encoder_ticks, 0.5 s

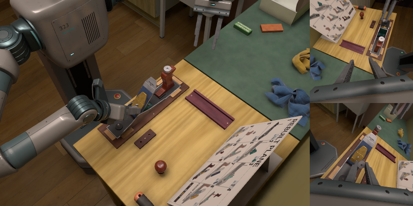R joints 83 49 -85 134 -91 50 -34, 445 -38 94, 2 67 -74, 88 33 33, 27. L joints 113 81 -96 128 -70 72 -13, 470 323 193, 25 -44 -86, -87 -50 0, 58. Torso joints 644. Base. Camera 906 -346 959, -41 37 -83, 70 71 -3
2988,2611,1078,3573,1016,2620,1656,27,3339,2975,957,3508,1252,2864,1904,58,644,0,0,2048

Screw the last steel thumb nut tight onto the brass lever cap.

2953,2629,1077,3593,1000,2587,1627,0,3339,2974,957,3508,1251,2864,1905,58,644,0,0,2048
